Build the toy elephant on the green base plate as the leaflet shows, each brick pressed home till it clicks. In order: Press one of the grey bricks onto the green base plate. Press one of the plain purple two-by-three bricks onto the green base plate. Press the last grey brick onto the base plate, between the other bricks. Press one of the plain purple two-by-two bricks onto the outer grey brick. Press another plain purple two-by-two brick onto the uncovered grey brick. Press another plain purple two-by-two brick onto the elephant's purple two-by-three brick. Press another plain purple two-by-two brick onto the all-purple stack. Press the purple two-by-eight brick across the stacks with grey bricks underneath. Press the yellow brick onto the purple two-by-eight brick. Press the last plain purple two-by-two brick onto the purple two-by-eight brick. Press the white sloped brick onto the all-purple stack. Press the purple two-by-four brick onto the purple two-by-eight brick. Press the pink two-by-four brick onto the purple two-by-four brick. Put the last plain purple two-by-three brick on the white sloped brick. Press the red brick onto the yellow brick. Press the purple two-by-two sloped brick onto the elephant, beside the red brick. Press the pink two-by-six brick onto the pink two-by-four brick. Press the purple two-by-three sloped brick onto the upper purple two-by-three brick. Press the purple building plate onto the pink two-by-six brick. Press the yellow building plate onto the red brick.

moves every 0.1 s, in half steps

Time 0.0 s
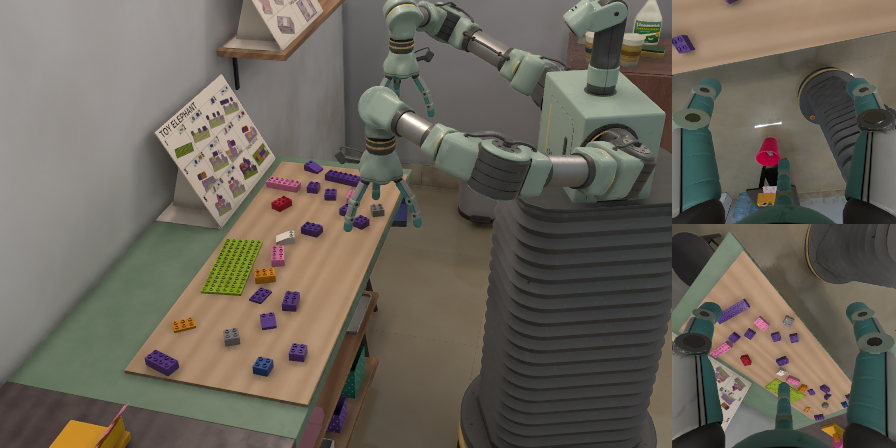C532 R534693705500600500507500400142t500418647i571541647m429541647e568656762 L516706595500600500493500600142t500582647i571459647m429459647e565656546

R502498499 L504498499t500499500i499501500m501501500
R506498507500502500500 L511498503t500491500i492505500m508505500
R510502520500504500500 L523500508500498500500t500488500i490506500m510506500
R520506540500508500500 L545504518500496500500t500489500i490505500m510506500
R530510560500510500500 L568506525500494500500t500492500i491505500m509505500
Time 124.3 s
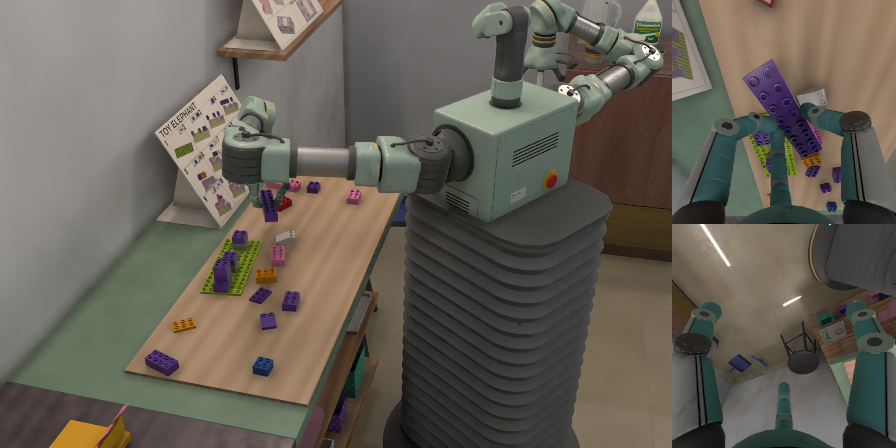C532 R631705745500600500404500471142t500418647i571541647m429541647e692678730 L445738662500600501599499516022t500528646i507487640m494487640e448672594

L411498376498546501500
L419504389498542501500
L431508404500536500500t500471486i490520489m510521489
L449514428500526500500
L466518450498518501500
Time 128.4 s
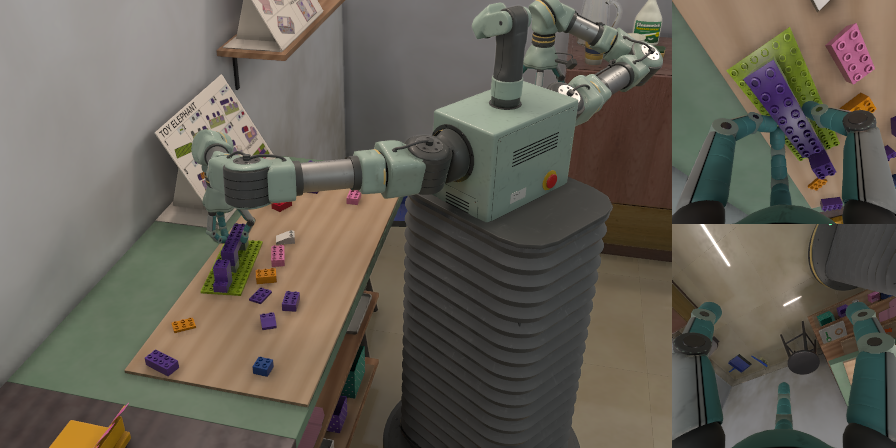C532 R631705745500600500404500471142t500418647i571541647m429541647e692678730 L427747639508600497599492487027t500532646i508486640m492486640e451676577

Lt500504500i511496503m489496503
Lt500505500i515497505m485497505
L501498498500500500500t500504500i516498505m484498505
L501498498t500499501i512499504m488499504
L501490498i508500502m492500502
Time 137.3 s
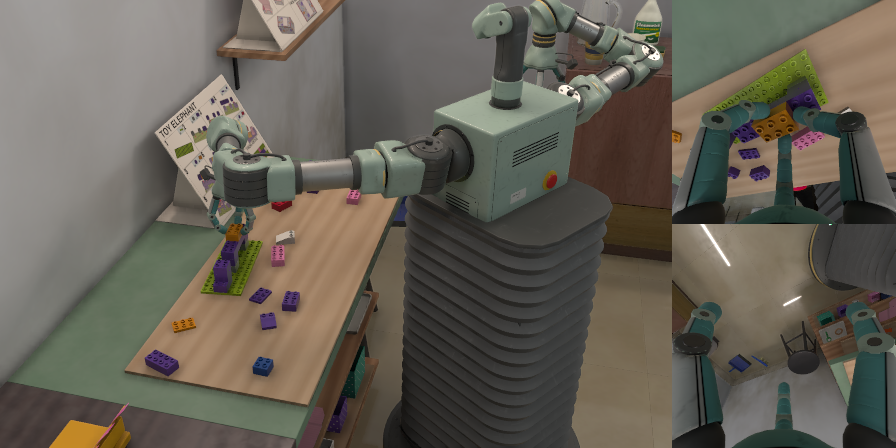C532 R631705745500600500404500471142t500418647i571541647m429541647e692678730 L431741644499600495516505599035t500521643i524487645m476487645e451676579

L516450526500502500500t500505501i501499500m499499500
L534446557t500507503i501498501m498498501
L554458590502504499500t500508503i502498501
L569474617502506499500t500506502
L577490631502506499500m499499501
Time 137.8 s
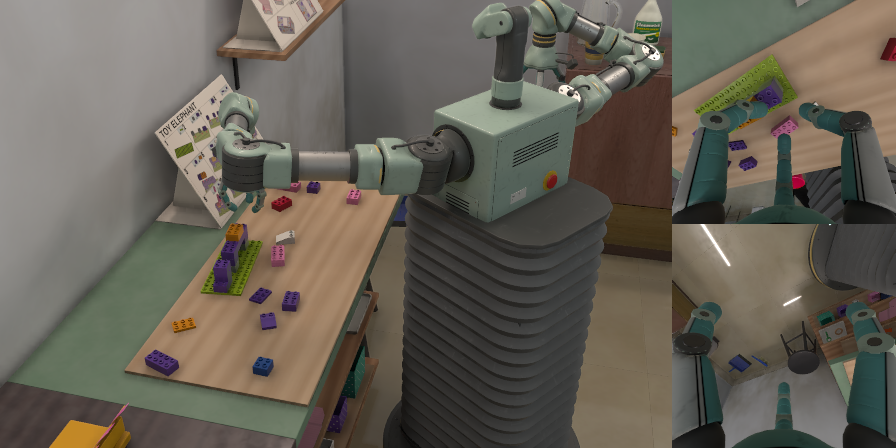C532 R631705745500600500404500471142t500418647i571541647m429541647e692678730 L438732658499600496518504598043t500529646i526485646m474485646e449672590

L578500635502506499500
L578508633504506499500
L577514631504506499500
L577518631504506499500
L577524631504506499500
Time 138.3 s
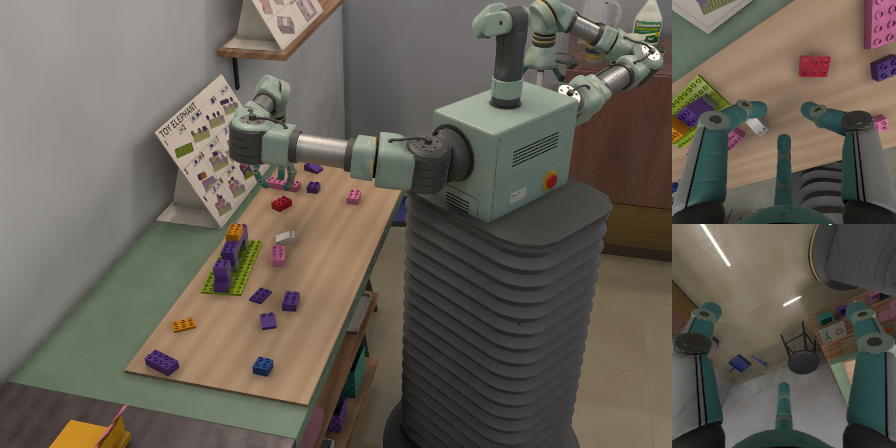C532 R631705745500600500404500471142t500418647i571541647m429541647e692678730 L456734689499600497523503597045t500530646i527485646m473485647e450672620

L577528631504506499500
L574534628
L566536616504504499500
L556536596504504499500
L539534568
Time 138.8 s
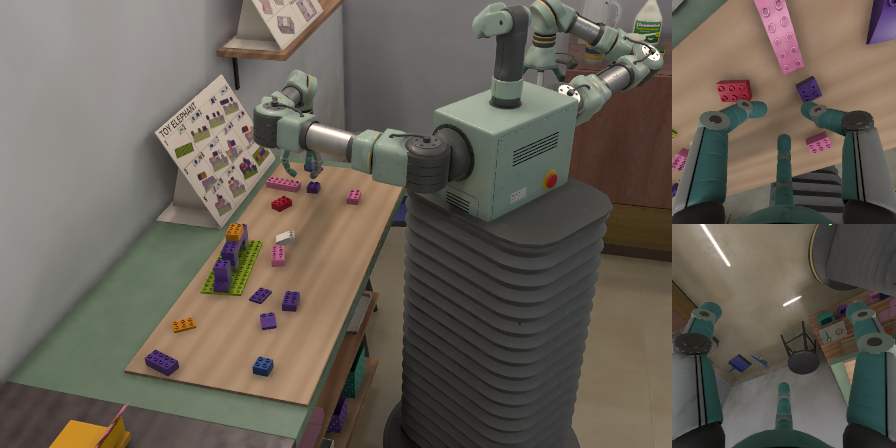C532 R631705746500600500404500471142t500418647i571541647m429541647e692678730 L471742717500600499526501597045t500530646i527485646m473485647e460677647

L525532543502502501500
L513526521
L506520507
hold
hold
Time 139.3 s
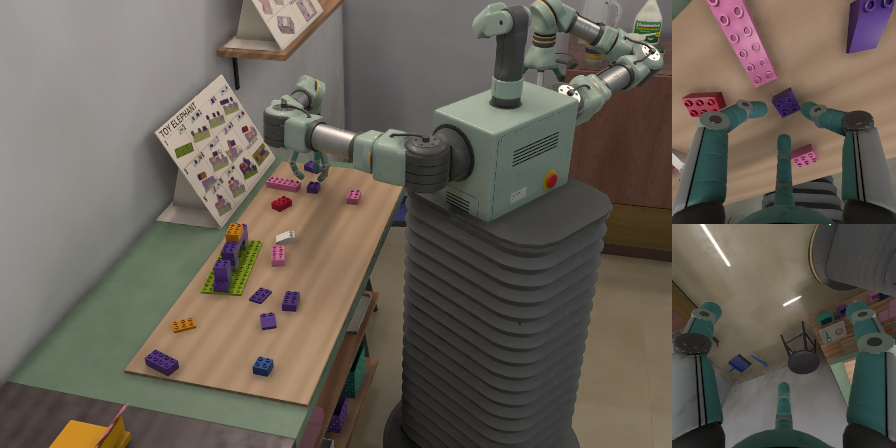C532 R631705745500600500404500471142t500418647i571541647m429541647e692678730 L475748723500600500527500596045t500530646i527485646m473485647e463681653

hold
hold
hold
L498498494
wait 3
L499514496
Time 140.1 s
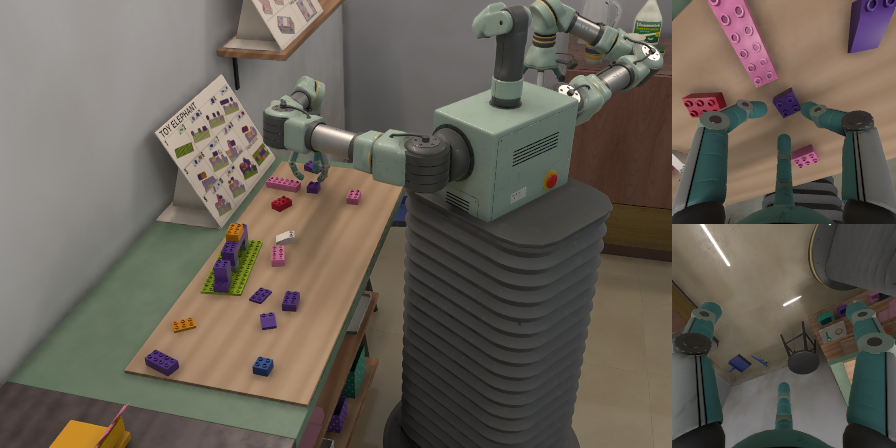C532 R631705745500600500404500471142t500418647i571541647m429541647e692678730 L475748722500600500527500596045t500530646i527485646m473485647e463681653

L499532496500502500500
L499542496
L499538498
L502524506
L506514513
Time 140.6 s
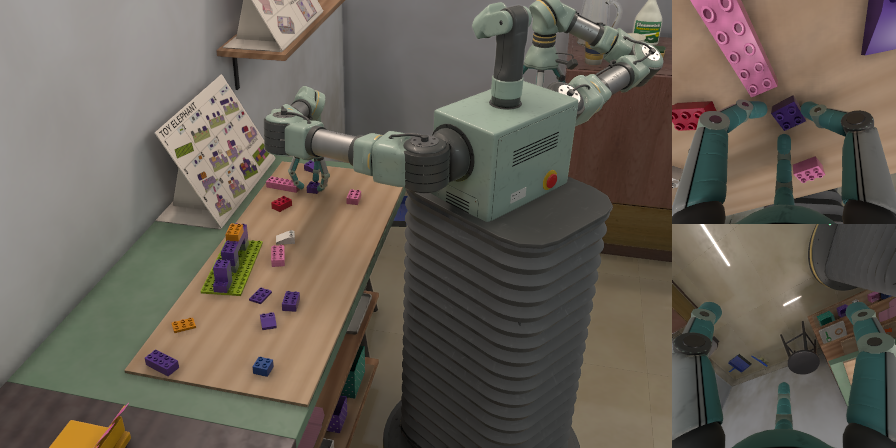C532 R631705745500600500404500471142t500418647i571541647m429541647e692678730 L474756723500600500528500596045t500530646i527485646m473485647e464686653

L507504515
L503500510
hold
hold
hold
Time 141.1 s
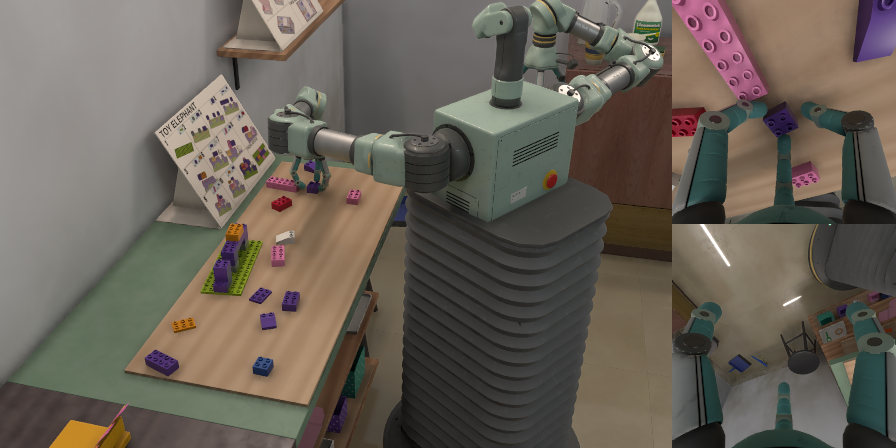C532 R631705745500600500404500471142t500418647i571541647m429541647e692678730 L475757725500600500528500596045t500530646i527485646m473485647e465687656

Lt500493501i493504501m508504500
Lt500489501i490505501m511506500
Lt500489500i490506500m511506500
Lt500499499i497502498m503502498
Lt500498497i491504495m509504495
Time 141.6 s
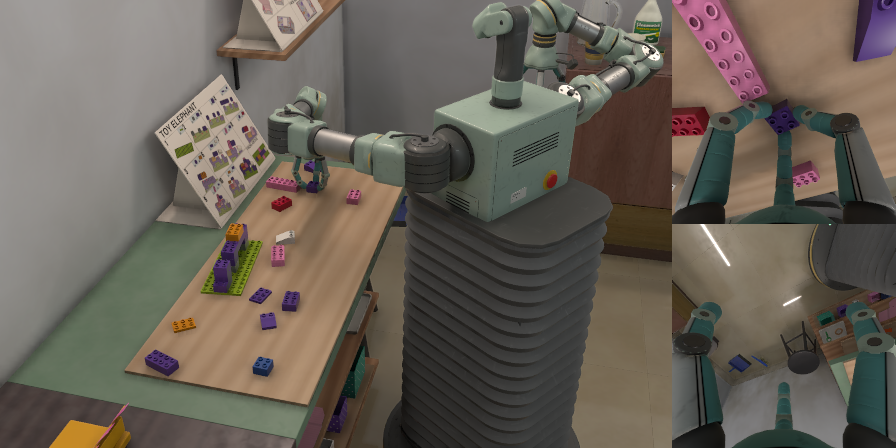C532 R631705745500600500404500471142t500418647i571541647m429541647e692678730 L475756725500600500528500596031t500522646i523489648m478489648e465686656

Lt500493495i484507491m516508491
Lt500488494i481509490m519509490
Lt500490495
Lt500491496
hold
hold
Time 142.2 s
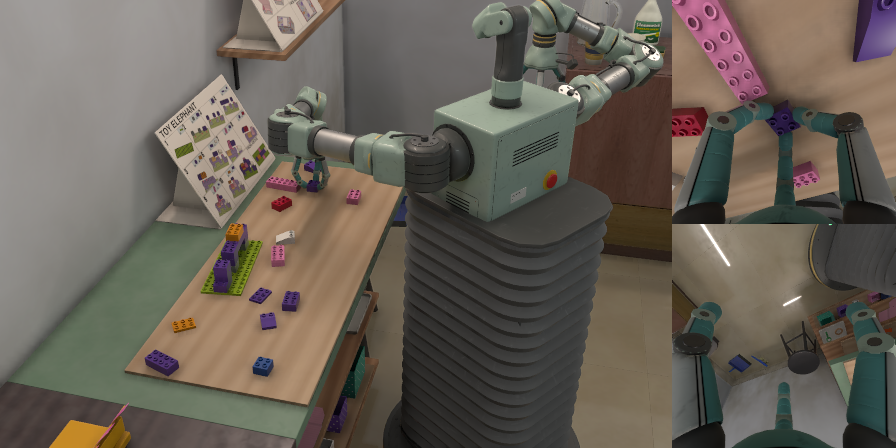C532 R631705745500600500404500471142t500418647i571541647m429541647e692678730 L475757725500600500528500596028t500520644i521490646m479491646e465687656

L501482496t500484492i473513484m527512484
L497466490t500480489i469515479m532515478
L484450469500498500500i468515479
L468446443
L449444413498494501500m532515479
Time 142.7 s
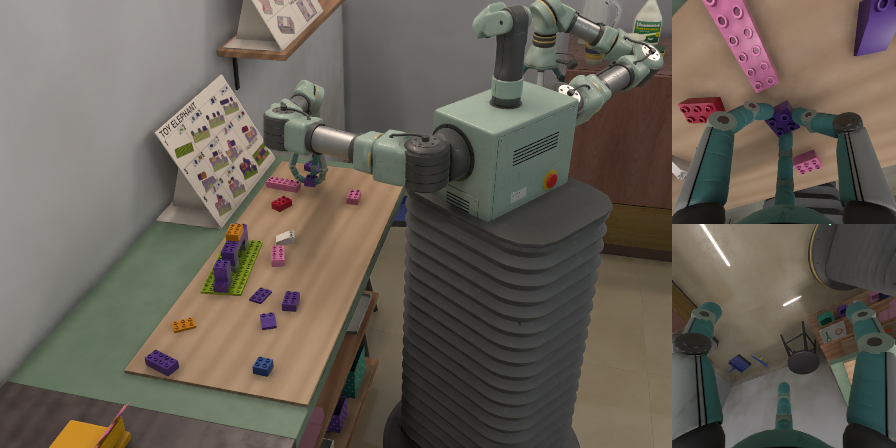C532 R631705745500600500404500471142t500418647i571541647m429541647e692678730 L473750721499600500527500596026t500519644i521490645m480491645e462682651

L437446394498494501500
L431450381496494499500
L430456377496494499500
L428458378496494499500
L428462378496494501500
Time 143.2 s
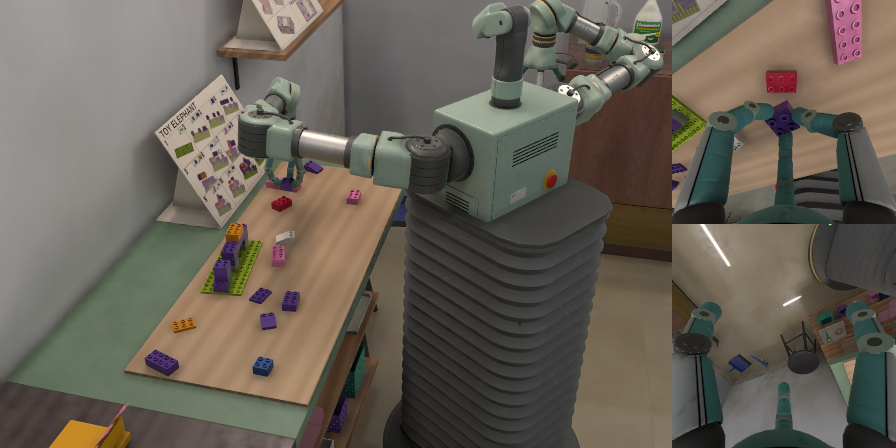C532 R631705745500600500404500471142t500418647i571541647m429541647e692678730 L458739696499600498523502597026t500519644i521490645m480491645e451674627

L427464376496492501500
L427468376496492501500
L427472374496492499500
L427476376496494499500i467514479m533514479
L434484386496494501500
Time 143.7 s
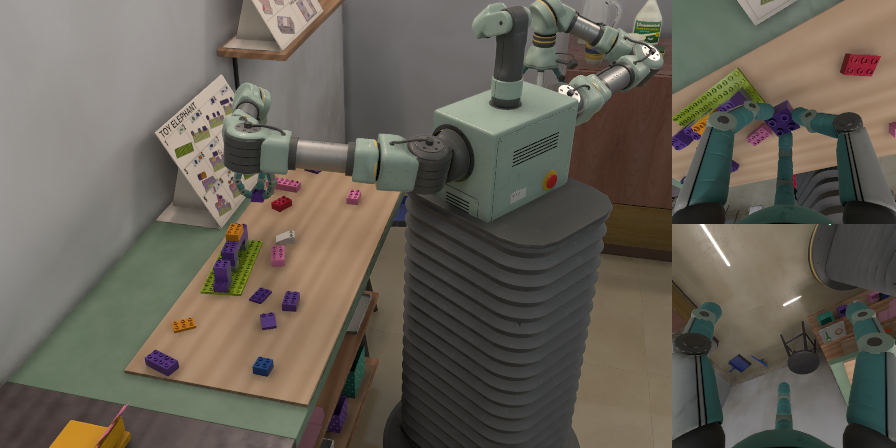C532 R631705745500600500404500471142t500418647i571541647m429541647e692678730 L441733668499600495517505598026t500519644i521490645m480491645e448670601

L443492402496496501500
L459504427496496501500
L470514450
L484522475
L495526489
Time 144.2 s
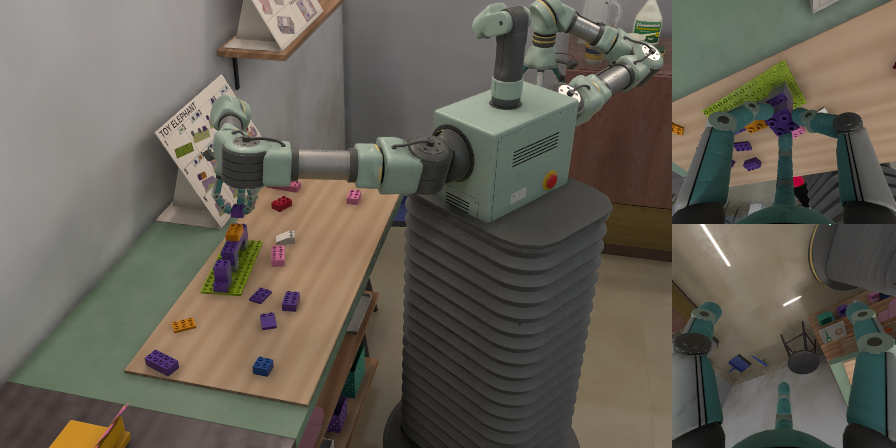C532 R631705745500600500404500471142t500418647i571541647m429541647e692678730 L432734653499600493515507599026t500518644i521490645m480491645e449671588

L501522496
L501516498
hold
hold
hold
Lt500482491i467514478m533513478
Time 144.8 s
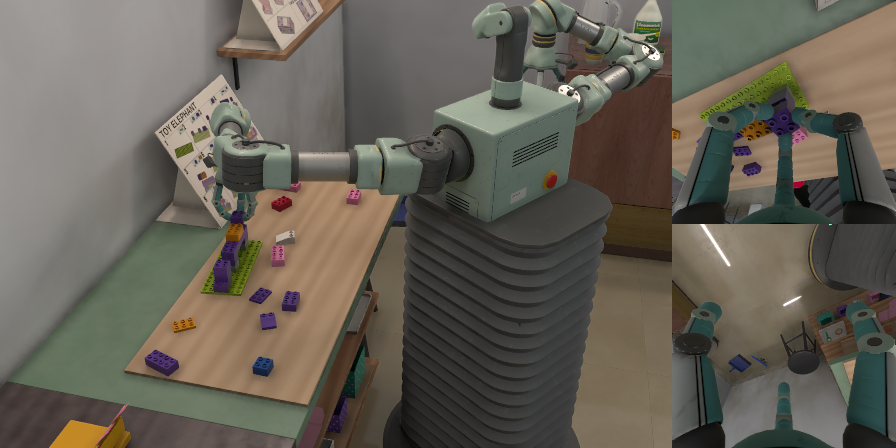C532 R631705745500600500404500471142t500418647i571541647m429541647e692678730 L432738653499600493514507599026t500518644i521490645m480491645e449673588

hold
L502498499
L504498501
hold
hold
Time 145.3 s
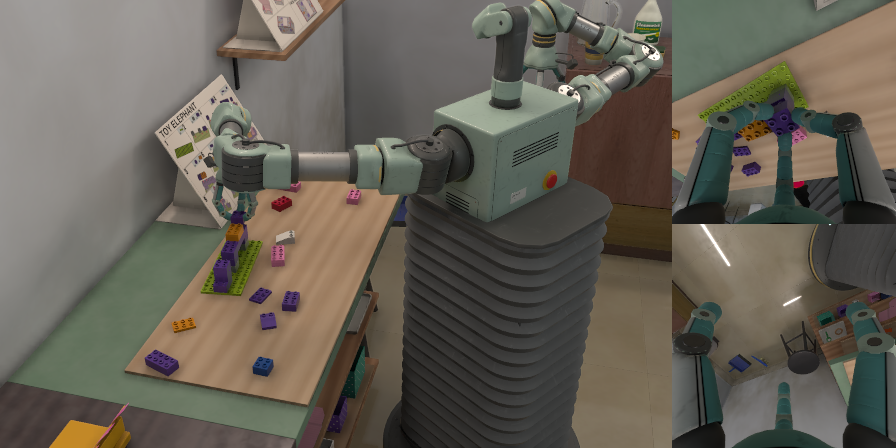C532 R631705745500600500404500471142t500418647i571541647m429541647e692678730 L432738653499600493514507599026t500518644i521490645m480490645e449673588

hold
L500502494502500499500
L499504490504500501500
L498506488506500500500
L499506490t500483491i466513478m534513478
L502506493
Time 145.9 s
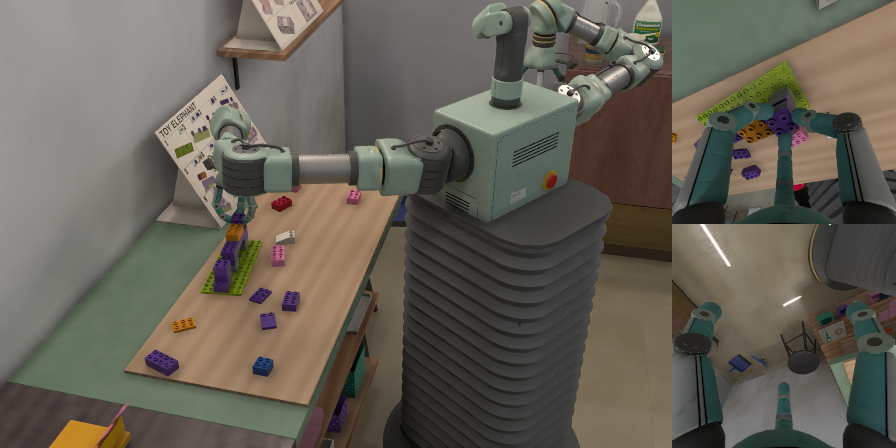C532 R631705745500600500404500471142t500418647i571541647m429541647e692678730 L432739652499600495515505599026t500518644i521490645m480490645e449674586

L501508498
L499506498
L499502496
L501500496
L505500494
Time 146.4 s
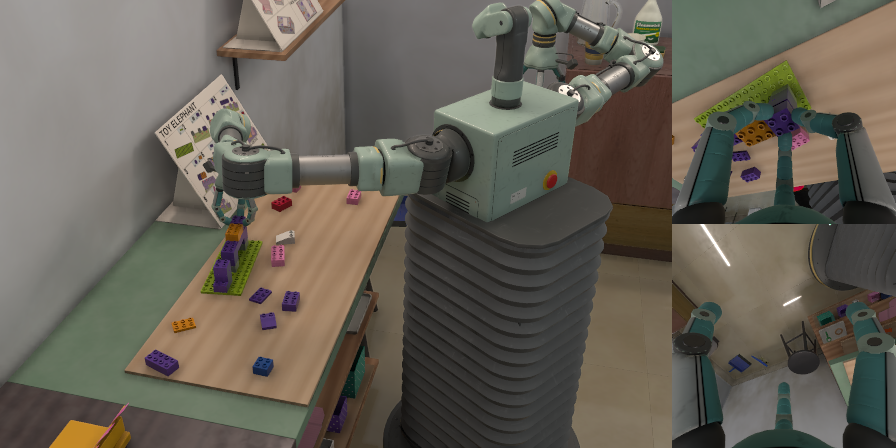C532 R631705745500600500404500471142t500418647i571541647m429541647e692678730 L432740651499600496515504599026t500518644i521490645m480490645e449675585

L503504497
L502506499
L500512500
L500518500
L499518498
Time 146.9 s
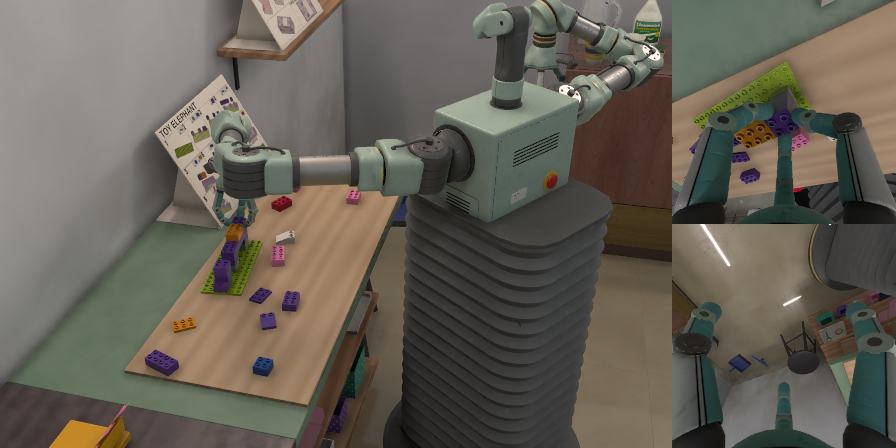C532 R631705745500600500404500471142t500418647i571541647m429541647e692678730 L432742651499600496514504599026t500518643i521490645m480490645e449675585

L501516498
hold
Lt500485492i466513478
Lt500482490i468517479m531517479
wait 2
L499506498t500491496i483509492m517509492
L499498498t500499500i499500500m501500500
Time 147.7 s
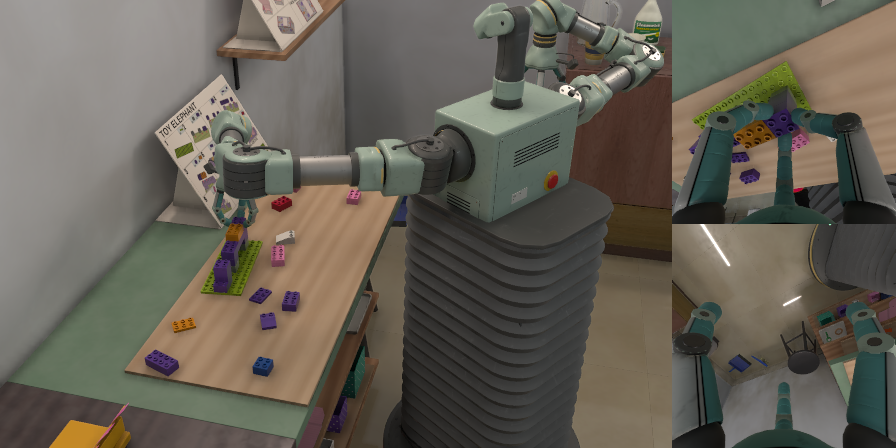C532 R631705745500600500404500471142t500418647i571541647m429541647e692678730 L432742651499600496514504599027t500518643i521490645m480490645e449675586

L501496498t500501500i501499500m499499500
Lt500502500i502499500m499499500
Lt500503500i502499500m498499500
Lm499499500
Lt500502500i501499500
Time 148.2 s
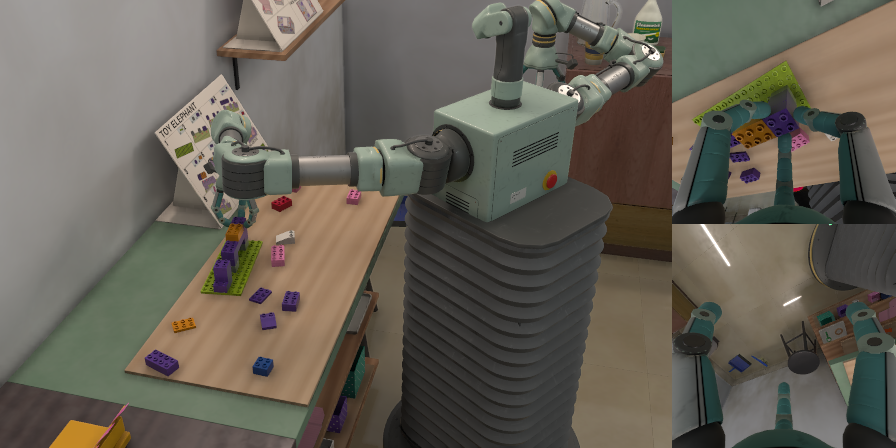C532 R631705745500600500404500471142t500418647i571541647m429541647e692678730 L432741651499600496515504599033t500521644i524488646m477488646e449675585

L501496498t500503500i502498500m498498500
L499484498t500507501i504497500m496497500
L502468499500502500500t500509502i503497501m495497501
L513454502502516499500t500508502m496497501
L529450506502534499500t500505502i501498501
L545460510502554499500
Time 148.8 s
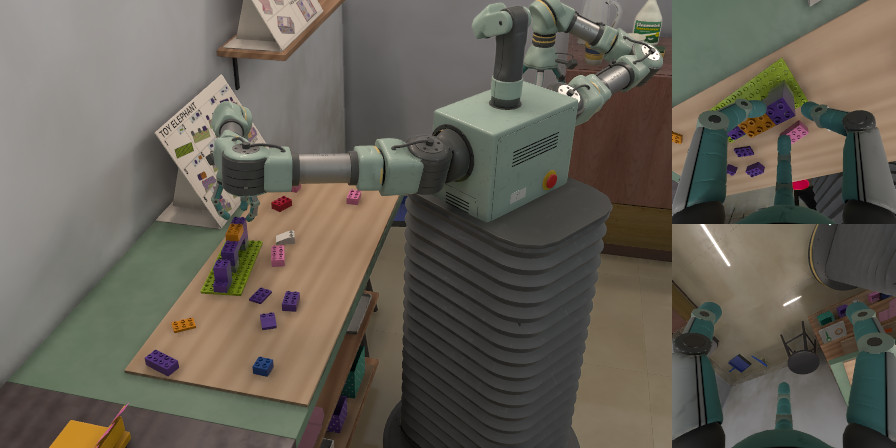C532 R631705745500600500404500471142t500418647i571541647m429541647e692678730 L434735652499600497523503597048t500531646i528484647m472484646e449673585

L556476512502568499500
L563494515502578499500t500501500
L563506515501580498500
L563514515501580498500
L563522515501580498500
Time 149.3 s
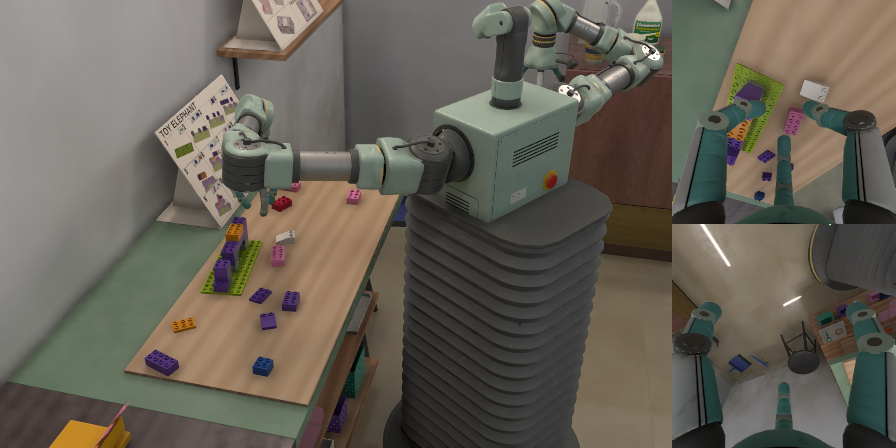C532 R631705745500600500404500471142t500418647i571541647m429541647e692678730 L447734655498600499572502569049t500533646i528484647m472484647e449671585

L563528515501580498500
L562536513501578498500
L556540512501570498500
L547544509499560498500
L531542507499542498500
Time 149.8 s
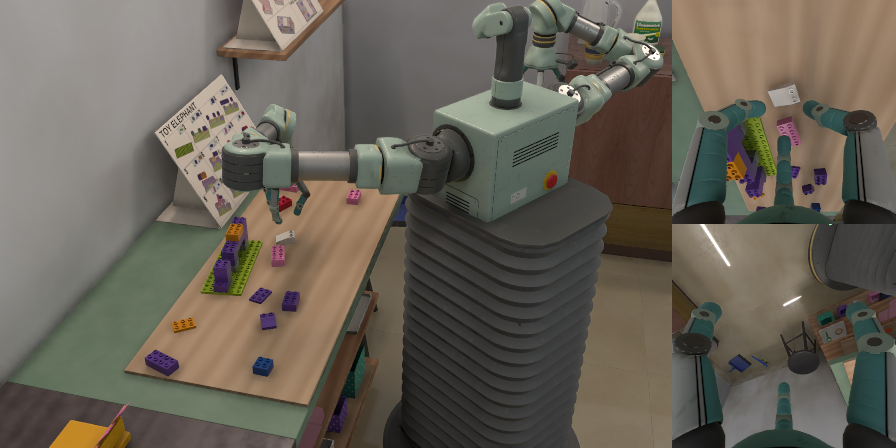C532 R631705745500600500404500471142t500418647i571541647m429541647e692678730 L460742659499600500598501519049t500533646i528484647m472484647e449673590

L520540502499526498500
L511532501502512499500
L506522498
L501510498
hold
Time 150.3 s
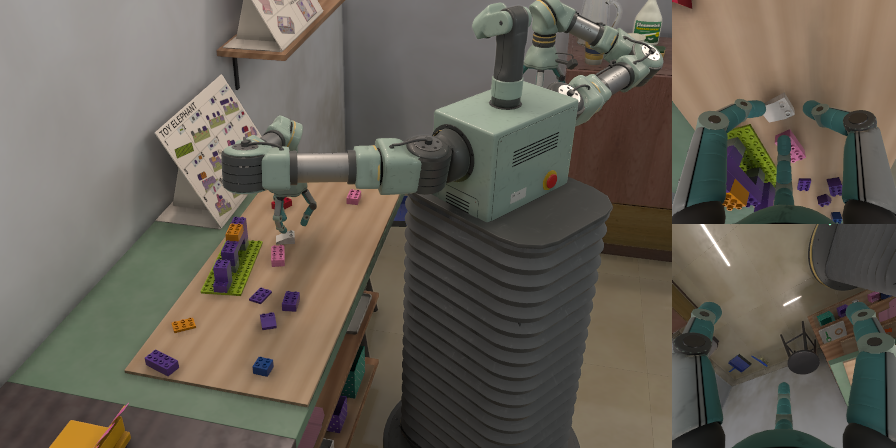C532 R631705745500600500404500471142t500418647i571541647m429541647e692678730 L462749659500600500600500506049t500533646i528484647m472484647e448676592

hold
hold
L499516498500500500500e499500504
L499532496500502500500
L499542496
L499538498
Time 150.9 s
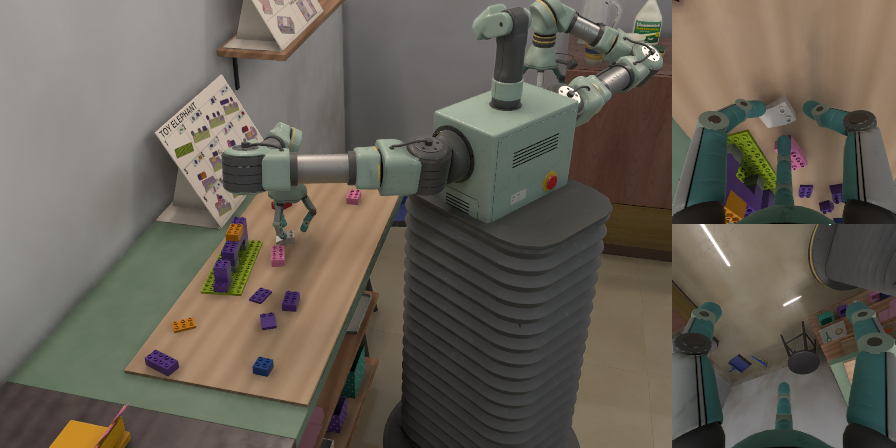C532 R631705745500600500404500472142t500418647i571541647m429541647e692678730 L462754659500600500600500506049t500533646i528484647m472484647e448677592

L501526498
L501514498
hold
hold
hold
Lt500492500i492504500m507504500
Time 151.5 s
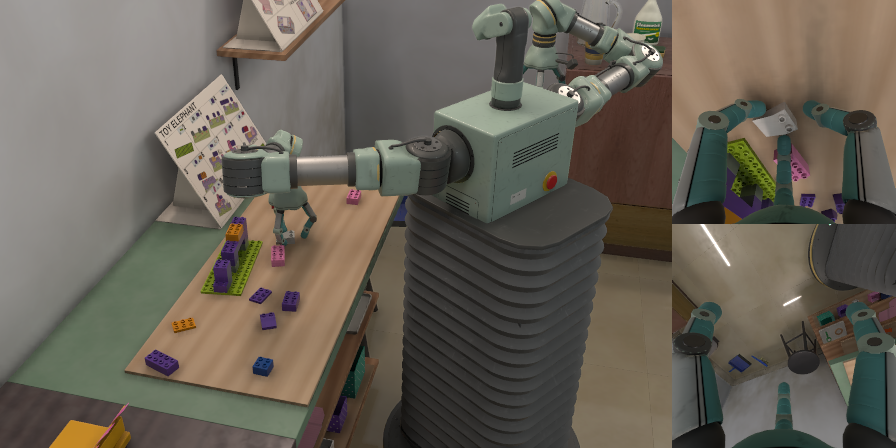C532 R631705745500600500404500471142t500418647i571541647m429541647e692678730 L462758659500600500600500506049t500533646i528484647m472484647e448679593

Lt500488500i489506500m510506500
Lt500488500i489506500m510506500
Lt500497500i498501499m503501500
Lt500500499i495503497m505502497
Lt500496496i488507493m512506493
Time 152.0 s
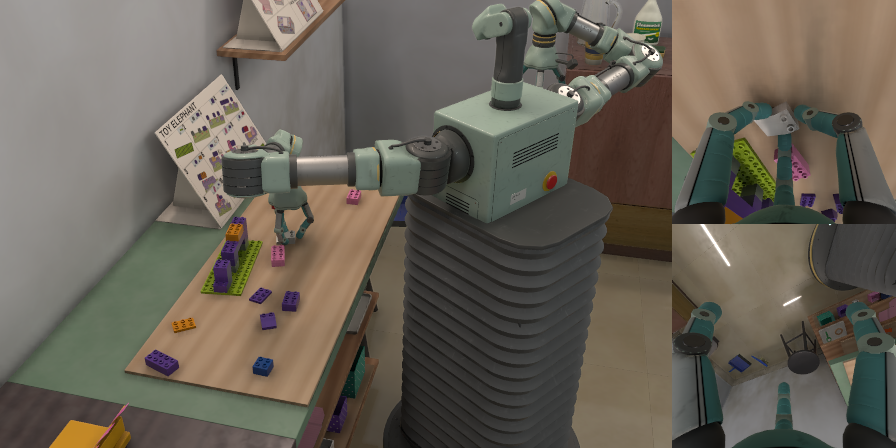C532 R631705745500600500404500471142t500418647i571541647m429541647e692678730 L462757659500600500600500506033t500523646i522488647m477488647e448679593

Lt500489494i481510490m519510490
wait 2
Lm517507492
Lt500493497
hold
Lm518506492
hold
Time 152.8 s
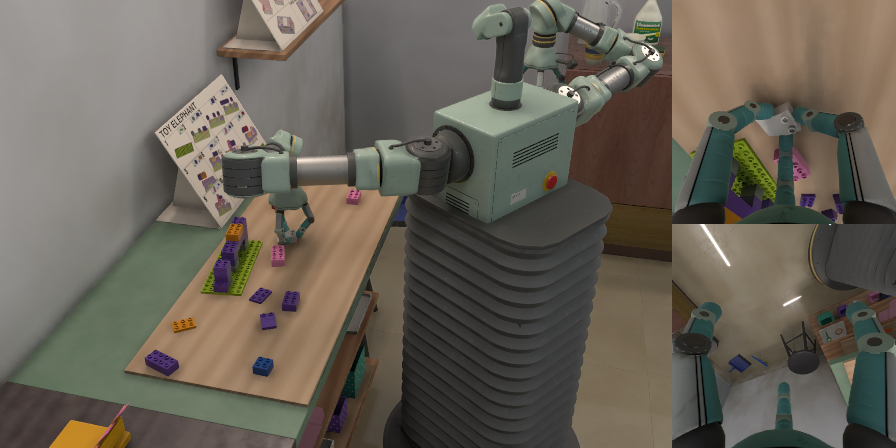C532 R631705745500600500404500471142t500418647i571541647m429541647e692678730 L462757659500600500600500506028t500520644i521491646m479491645e448679593

hold
L499480498t500486493i473511484m526511485
L499460496500498500500t500481490i468514479m531514480
L492432486500490500500
L481416470500478500500m531514480
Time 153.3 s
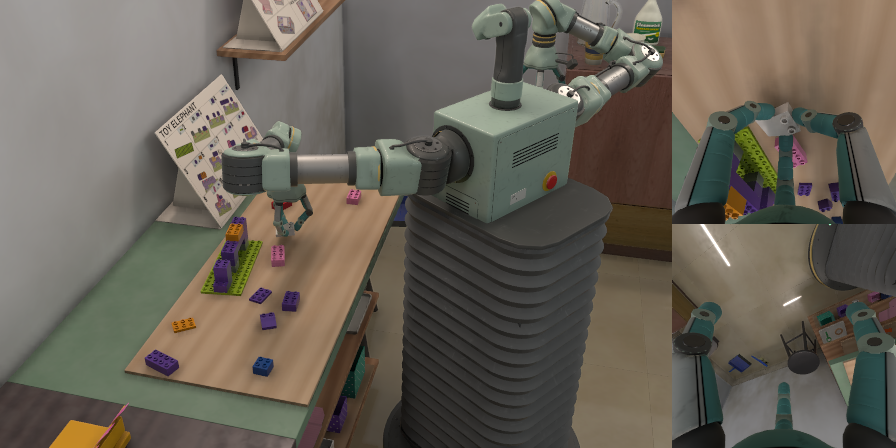C532 R631705745500600500404500471142t500418647i571541647m429541647e692678730 L461750658500600500600500509026t500518643i520491645m479491645e448677591

L461408445501458502500i468514479
L445414422499438502500
L433432407499424502500m532514480
L426450401499418502500
L423466398499418502500
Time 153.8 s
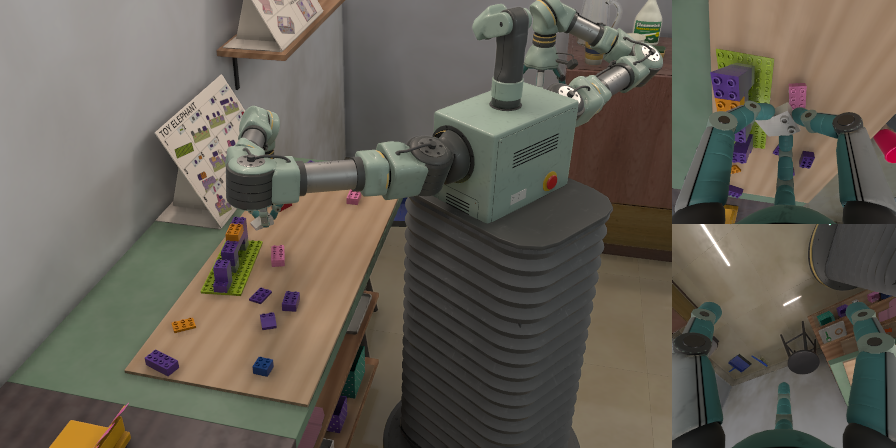C532 R631705745500600500404500471142t500418647i571541647m429541647e692678730 L448734640498600500582502557026t500518643i520491645m479491645e453673572

L423478398496416501500
L423488398496416501500
L426498399496416501500
L433506407497424503500
L443514421497436503500
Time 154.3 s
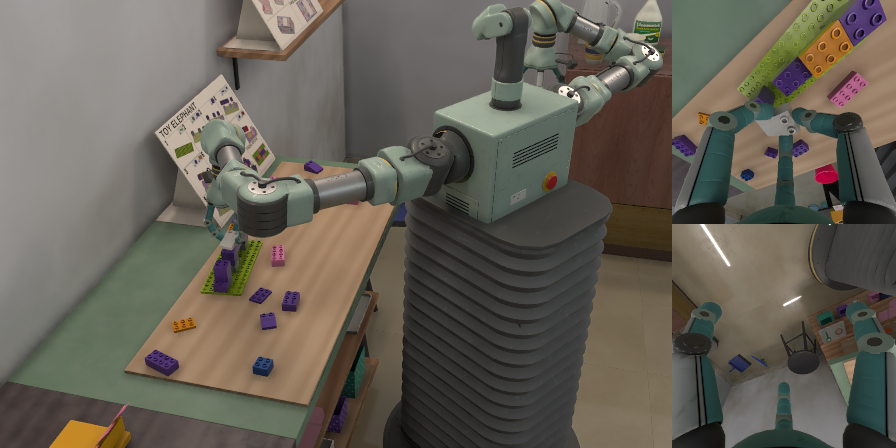C532 R631705745500600500404500471142t500418647i571541647m429541647e692678730 L431733618499600497533504594026t500518643i520491645m479491645e459679557

L457522442496452501500
L471526461498468501500
L485524479498484501500t500483491i467513479m532513480
L495518491
L501510498
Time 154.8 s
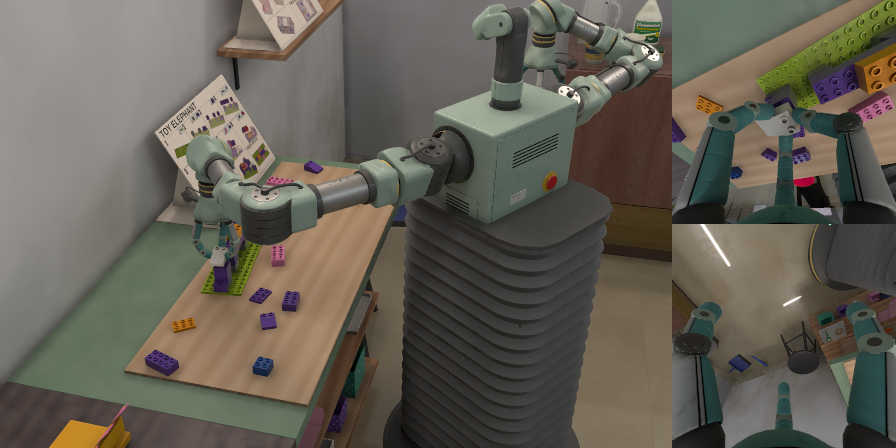C532 R631705745500600500404500471142t500418647i571541647m429541647e692678730 L426739612500600495514505599026t500518643i520491645m479491645e461681553

hold
hold
L502498499
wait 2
L502502499m533512479
L502508499499498502500
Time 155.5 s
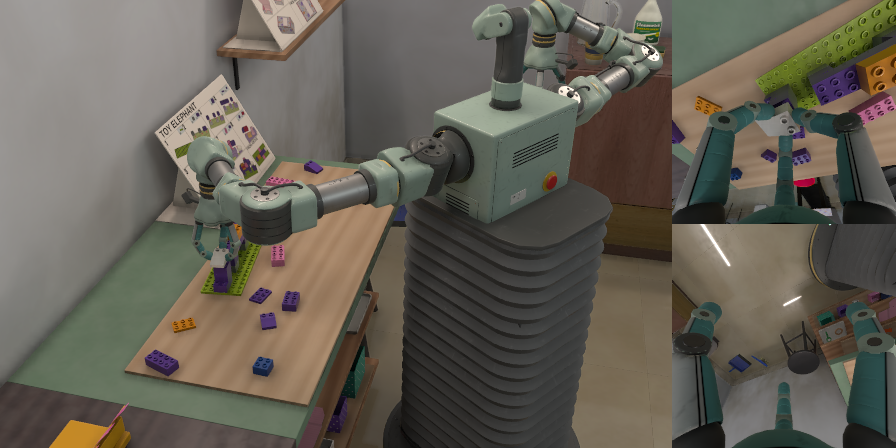C532 R631705745500600500404500471142t500418647i571541647m429541647e692678730 L426739612499600495514505599026t500518643i520491645m479490645e461681553

L502512499
L501510498
L500506500
hold
L502502501
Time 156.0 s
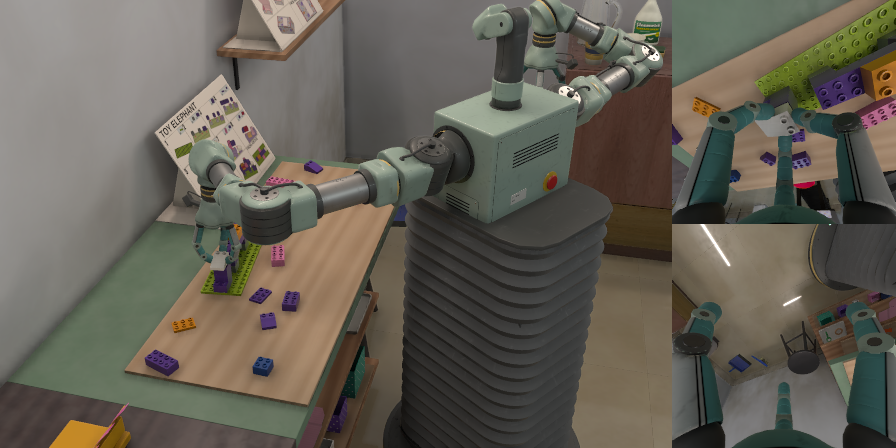C532 R631705745500600500404500471142t500418647i571541647m429541647e692678730 L426741612499600494513506599026t500518643i520491645m480490645e461681554

L506502498
L503504497
L501508496t500484492i466512478
L501514496
L501520498
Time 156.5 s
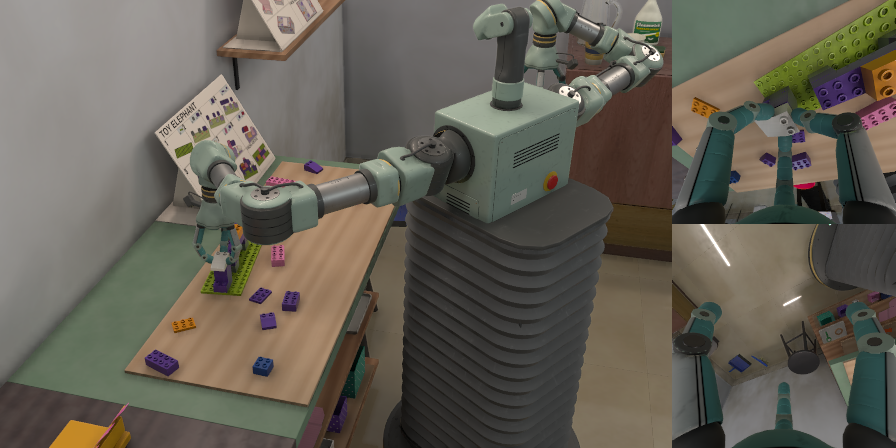C532 R631705745500600500404500471142t500418647i571541647m429541647e692678730 L426742612498600494514506599026t500518643i520491645m480490645e461681554

L499520498
L499516498
hold
Lt500483490i469516480m530516481
L501516496
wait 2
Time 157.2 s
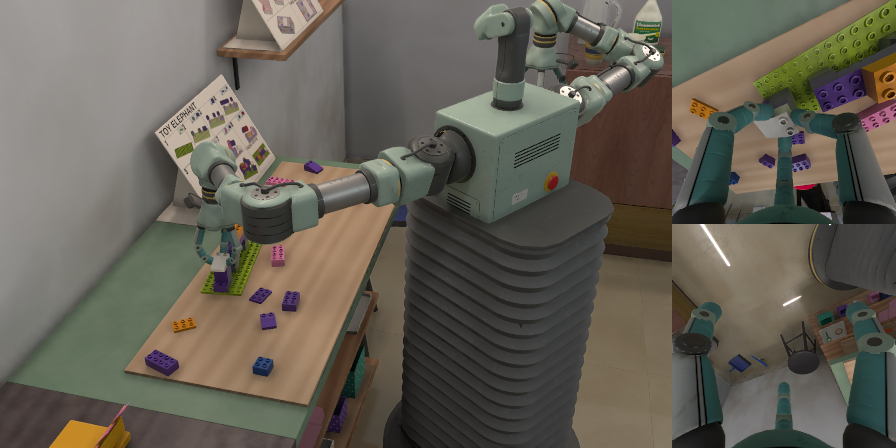C532 R631705745500600500404500471142t500418647i571541647m429541647e691678731 L426743612498600494513506599025t500517643i520490645m479490644e461681554

L501506496t500492496i483509492m516509493
L501498496t500500501i499500500m501500500
L501496496t500501500i501499500m499499500
Lt500502500i502499500m498499500
Lt500502499i502499500m499499500
